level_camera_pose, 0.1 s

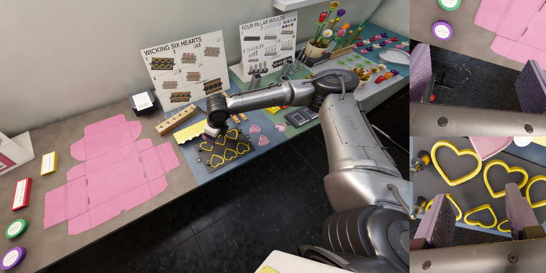R 43 541 339, 0 100 0, 54 0 84, 56. L -603 358 49, 0 100 0, 79 0 61, 94. Camera 1400, 0 85 53, 100 0 0
R511635335500600500554500584056 L349590262500600500579500561094

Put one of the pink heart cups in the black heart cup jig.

R508635339500600500574500567056 L349589262
